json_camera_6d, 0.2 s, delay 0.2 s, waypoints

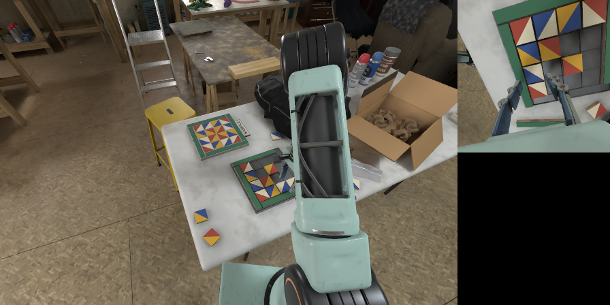R 250 121 857, 0 65 76, -41 -70 59, 61. Base. Camera 798, 0 -64 -77
{"arm": {"position": [0.250, 0.121, 0.857], "rotation": [-0.912, 0.314, -0.265, -0.411, -0.696, 0.589], "gripper": 0.061}, "base": [0.000, 0.000, 0.000]}

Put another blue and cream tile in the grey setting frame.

{"arm": {"position": [0.351, 0.110, 0.853], "rotation": [-0.786, 0.473, -0.398, -0.618, -0.600, 0.508], "gripper": 0.060}, "base": [0.000, 0.000, 0.000]}
